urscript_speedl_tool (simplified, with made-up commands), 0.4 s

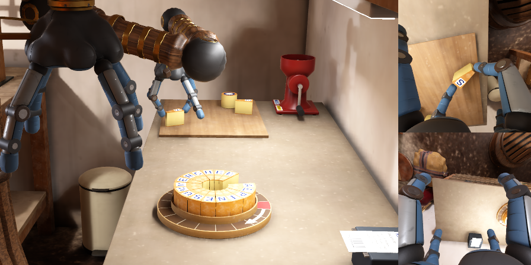R -165 262 762, 0 100 0, 64 0 77, 195, tips 0 -110 179, 109 0 179, 0 109 179, -109 0 179. L -75 511 1786, -1 100 0, -81 0 -59, 68, tips 0 44 179, 146 0 157, 0 -44 179, -146 0 157. Base. Camera 573, 0 31 95, 100 -1 0

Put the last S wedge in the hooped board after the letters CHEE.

right: speedl(in_tool([0.000, 0.000, 0.000, 0.00, 0.00, 0.00]), a=5)
right: rq_move(0)
right: set_thumb([0.000, 0.000, 0.000])
right: set_index([0.000, 0.000, 0.000])
right: set_middle([0.000, 0.000, 0.000])
right: set_ring([0.000, 0.000, 0.000])
left: speedl(in_tool([0.000, 0.000, 0.009, 0.00, 0.00, 0.00]), a=5)
left: rq_move(167)
left: set_thumb([0.000, 0.000, 0.000])
left: set_index([0.000, 0.000, 0.000])
left: set_middle([0.000, 0.000, 0.000])
left: set_ring([0.000, 0.000, 0.000])
set_base([0.000, 0.000, 0.000])
